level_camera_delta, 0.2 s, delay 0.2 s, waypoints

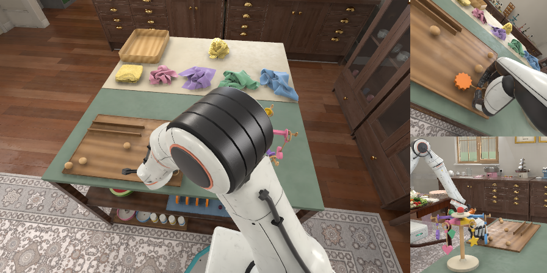R -153 798 423, -1 100 0, 14 0 99, 0, tips 24 52 154, 26 80 156, 9 62 91, -14 58 81, -31 59 74. Base. Camera 1587, 0 79 62, 100 0 0

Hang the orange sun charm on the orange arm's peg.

R520400510503499468501t502512494i502487493m500501498r500503498l500501499 B500500500
